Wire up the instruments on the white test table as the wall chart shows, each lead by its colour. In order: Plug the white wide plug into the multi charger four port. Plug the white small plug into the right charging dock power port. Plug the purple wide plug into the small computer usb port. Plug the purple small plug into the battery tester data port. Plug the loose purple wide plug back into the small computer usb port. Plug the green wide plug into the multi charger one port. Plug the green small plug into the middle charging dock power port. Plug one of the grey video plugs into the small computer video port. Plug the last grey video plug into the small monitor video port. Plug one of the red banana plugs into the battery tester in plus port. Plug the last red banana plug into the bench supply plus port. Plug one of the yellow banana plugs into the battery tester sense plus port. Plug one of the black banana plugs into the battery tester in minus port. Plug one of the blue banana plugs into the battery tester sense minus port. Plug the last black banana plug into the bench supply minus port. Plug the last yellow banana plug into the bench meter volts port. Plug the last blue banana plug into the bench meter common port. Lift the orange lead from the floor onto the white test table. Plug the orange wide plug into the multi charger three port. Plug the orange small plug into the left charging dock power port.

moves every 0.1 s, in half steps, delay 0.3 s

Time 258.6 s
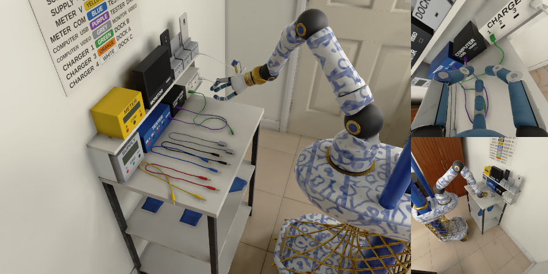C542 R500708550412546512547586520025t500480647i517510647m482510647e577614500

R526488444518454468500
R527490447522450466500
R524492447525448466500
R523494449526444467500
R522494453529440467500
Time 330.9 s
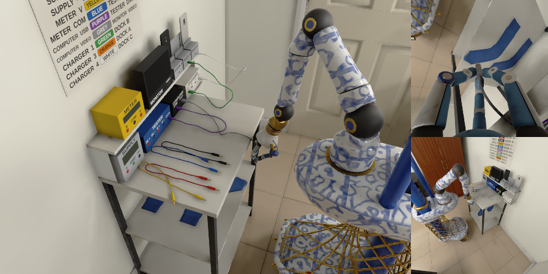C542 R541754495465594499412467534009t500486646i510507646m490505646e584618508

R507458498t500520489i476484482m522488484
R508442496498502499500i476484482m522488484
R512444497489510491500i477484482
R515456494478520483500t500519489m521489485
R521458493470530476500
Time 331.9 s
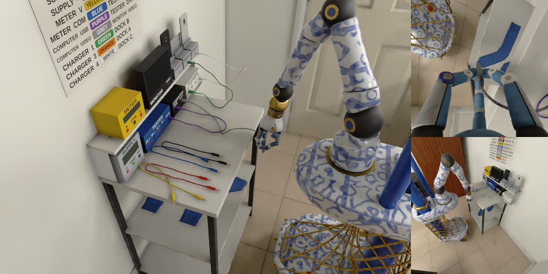C542 R547735492479597485420492560005t500487645i508506646m492504644e592601492

R476450511469566501500
R465452515469566506500
R454454519470566509500
R447456524467566512500t500520488i478482482m520490486
R441460529468562515500
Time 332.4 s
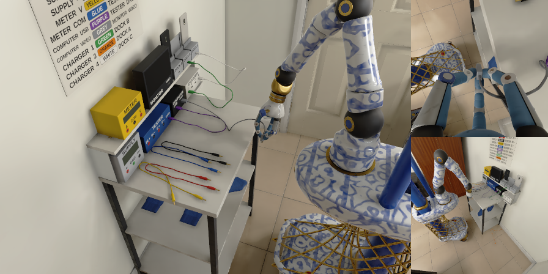C542 R545721492470591472466518592005t500487645i509506646m492504644e599595485

R435462533466562517500
R430466534465562518500
R427468534464560520500
R424468537461558520500
R422468540460556522500
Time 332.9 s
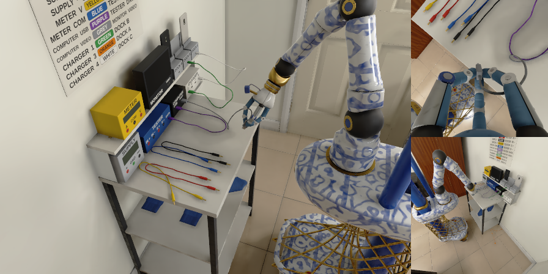C542 R529709499444578471517545588005t500487645i509506646m492504644e602595486

R421470542457554522500
R421472542457552522500i479481482
R421472542457548522500e495532545
R420472539460546522500e492534542
R422474540460544522500
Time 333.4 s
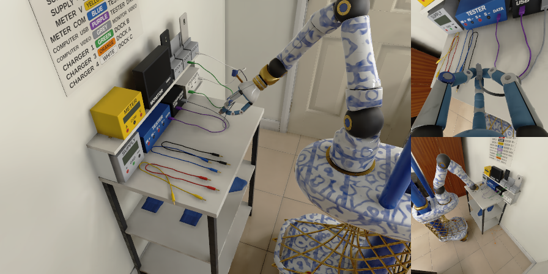C542 R507700509420557480542577549005t500487645i509506646m492504644e602600494

R420476539458542520500
R420478539460540522500
R420478539459540523500i479481481m519491487
R423482539459538523500
R426486535461536523500
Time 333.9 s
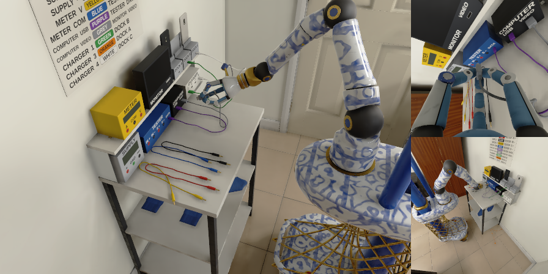C542 R486692520407536496536593500005t500487646i509505646m492504644e598609504

R435492530465534521500
R446496523471528518500
R462500516478520511500
R477502510487512507500e482518506
R489502504e493510505
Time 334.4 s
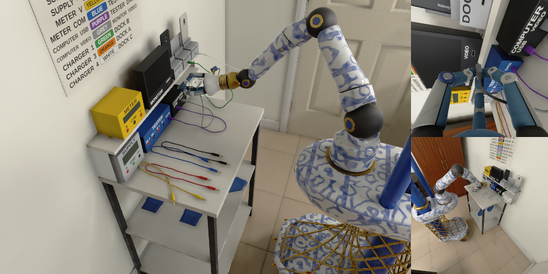C542 R467687529403520516512590459005t500487646i509505646m492504644e587618509

R497500500499502502500t501521487i478480481m518491488e496504502
Re498500499
hold
hold
hold
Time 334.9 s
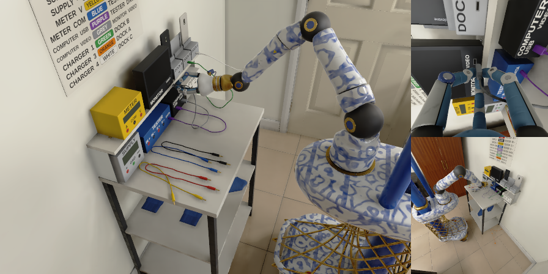C542 R463687532404517522504587450005t500487645i509505646m492504644e583621510

R493498499500504503500
R487498500501510506500
R484498500499512507500
R487498500499512507500t501521487m517491489
R489498501501512506500e471498482
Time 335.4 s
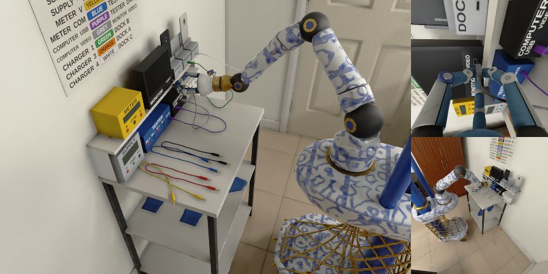C542 R462687532404516523503587450005t500487645i509505646m492504644e582621509

R488498503501510506500e466494473
R488496503e473494476
R489498504
R489498504
R489500504
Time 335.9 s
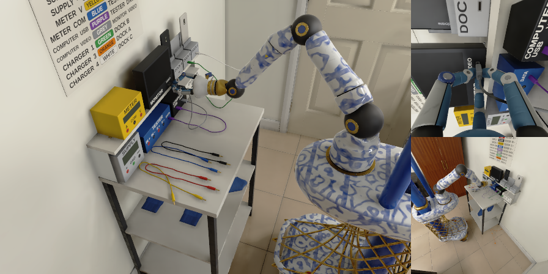C542 R459686532406510532492587450005t500487645i509505646m492504644e575622505

R489500504
Rt501520487i479479481m516492490
hold
hold
R488498506t501525483i473477474m521489485
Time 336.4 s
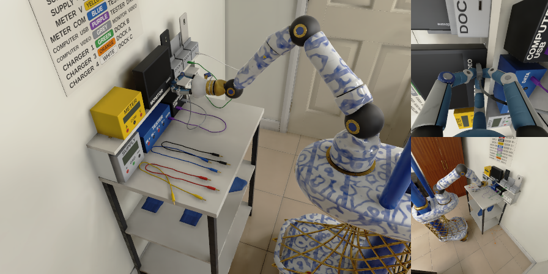C542 R458686533406510533492586450005t500488645i509506646m492505644e573622504

R482498506t501526482i472476473m522488484
R479500507t501526482
R478500508t501526482i473476474
Rt500523486i470482474m527484477
hold
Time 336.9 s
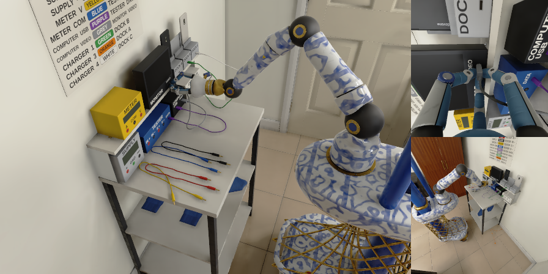C542 R457686533406510533492586450005t500488644i509506645m492505644e572622504

hold
hold
R492500504t500517490i477484482m520488485
R496500502t500506497i492494495m507495496
R499500502t500499500i501500500m500500501
R499498502t500499500i501500500m499501500
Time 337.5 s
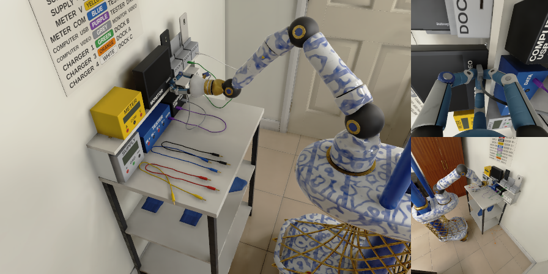C542 R456686533406510533492587450004t500489644i507508645m493505643e572623504

R502498501t500499500i501500500m499501500
R506500499t500498499i501500499m498501499
R512500494t500493500i506502499m494503500
R519498492t500491501i510503500m491504501
R529496490t500493502i509502501m491504502
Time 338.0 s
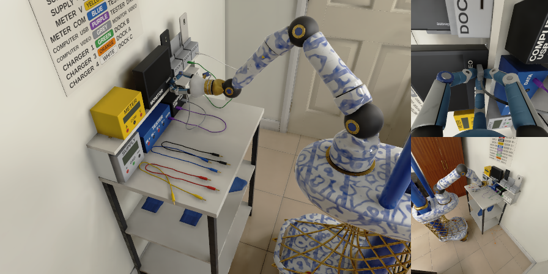C542 R456686533406510533492587451009t500487644i509510646m491506644e572622504

R536496487t500497502i505501501
R545494485i502500501m497501502
R551492481
R555492480
R552494480
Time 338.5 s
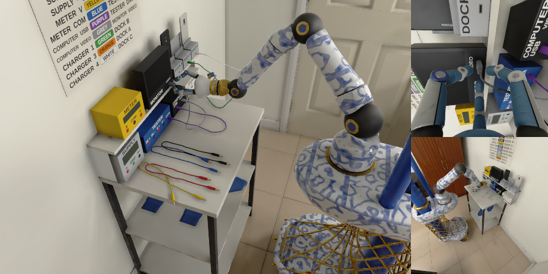C542 R462686531406510533492587450027t500478646i519512646m482511645e575619503

R536496487508494499500
R521500493518486499500
R515502491530474498500
R517504485540466498500
R519506477542462498500
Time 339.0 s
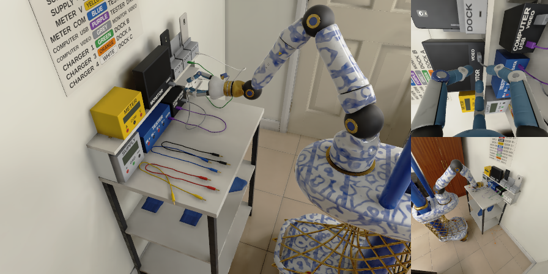C542 R475684526406510532493588452029t500478646i520512647m480511647e582612501

R516510470542458498500
R514512463542454498500
R512514456542454498500
R510514449542452498500
R508516442544448496500
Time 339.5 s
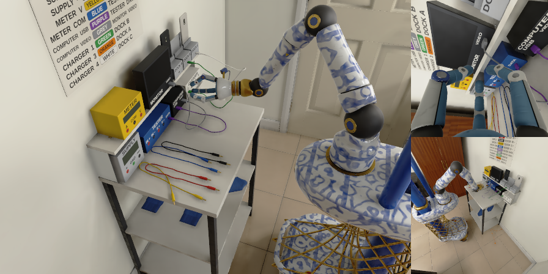C542 R479685521400505506504599484029t500478646i520512647m481511647e584614504

R506520441544444496500
R504520437545442495500
R504520434545440495500
R504518431545438495500
R502520430546436493500
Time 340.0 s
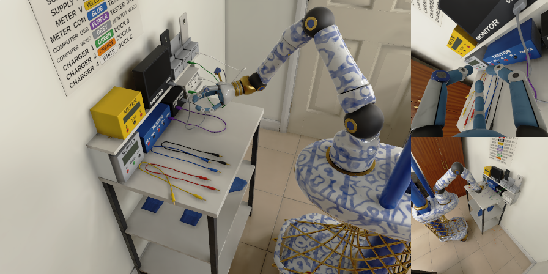C542 R482690506407513466504597525029t500478646i520512647m481511647e583616505

R500520429546436493500
R500518429546436493500
R503516428545436492500
R503516428545436492500
R503516428543436491500
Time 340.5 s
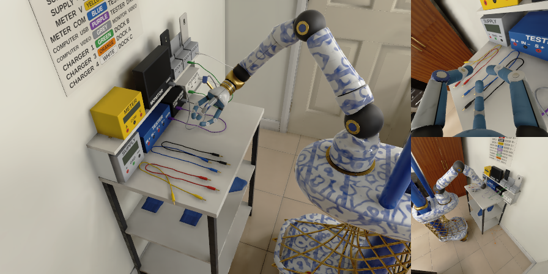C542 R484696486437538432483579560029t500478646i520512647m481511647e574616499

R503516428544438489500
R505516427544438489500
R505516427543436491500
R505516427543436488500
R505516427542436485500
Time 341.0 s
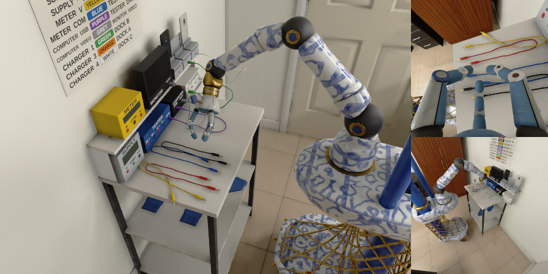C542 R486702468482570431450554568029t500478646i520512647m481511647e562615485

R503518426541438484500
R501518434535448485500
R501514447530458488500
R502510466520472491500
R502506478512484494500
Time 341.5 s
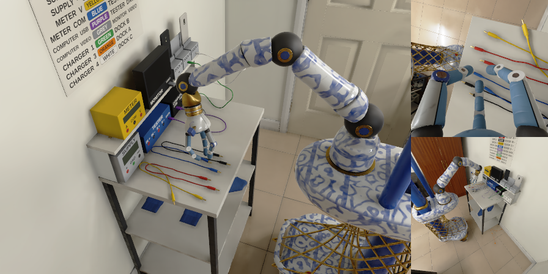C542 R489706452519589459423539550029t500478646i520512647m481511647e550618465

R499504492505492497500
R501502496
hold
hold
R505512491
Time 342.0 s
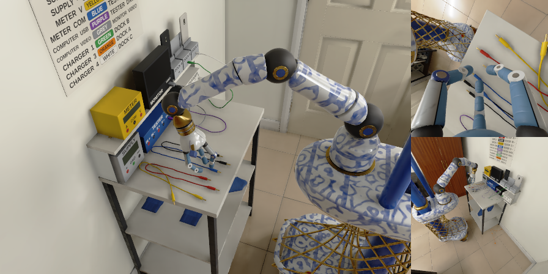C542 R490710442535593486414538534029t500478646i520512647m481511647e544623454

R509528482
R514540476502502501500
R516548474
R519552477
R519554479
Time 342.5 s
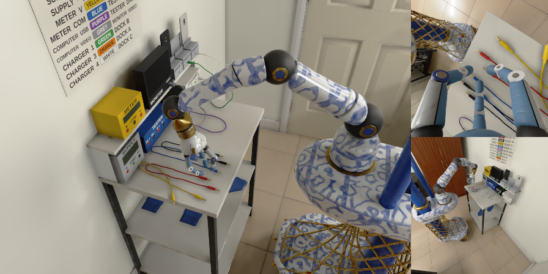C542 R490712441535593486414538534029t500478646i520512647m481511647e544624453

R517546485
R515536491
R511524496
R507514498
R504508498m500501500
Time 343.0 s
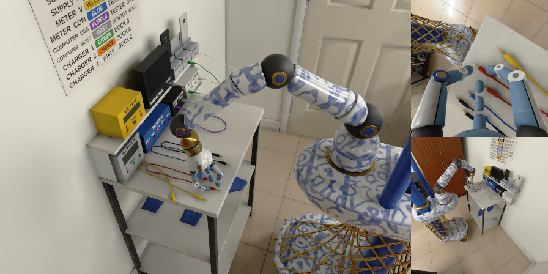C542 R495726435535593486414537535029t500478646i520512647m481511647e542626451

R501508498500502500500
hold
R503506500
Rt500503500i500501501m501501501
R503504500t500505500i497499501m503500501
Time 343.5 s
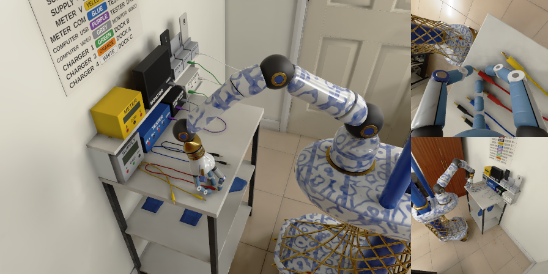C542 R496729434534593486414537535027t500478646i518510646m481510646e542626451

R503502500t500505500
Rt500505500i497499501m504499501
R501500498t500505500i496499500m504499500
Rt500505500i496499500m504499500
Rt500505500i496498500m504498500
Rt500505500i496498500m504498500
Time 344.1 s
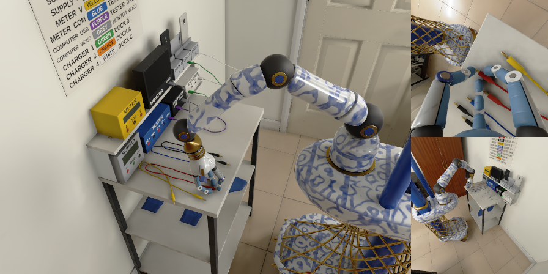C542 R496729434534593486414537536019t500483647i516508646m484508646e543625451

Rt500505500i496498500m504498500
Rt500505500i496498500m504498500
Rt500501499i499499499m502499499
Rt500504497i495497496m506497496
Rt500505496i493496495m508496495
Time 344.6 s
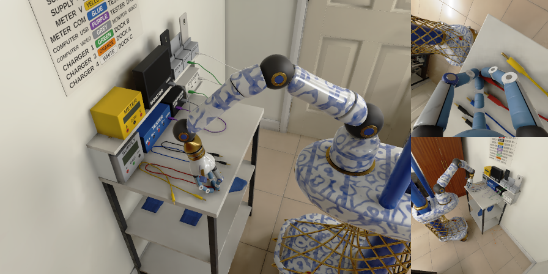C542 R496729434534593486414537536006t500491647i511506647m489506647e542626451

Rt500505498i493497497
R500502500m505498498
hold
hold
hold
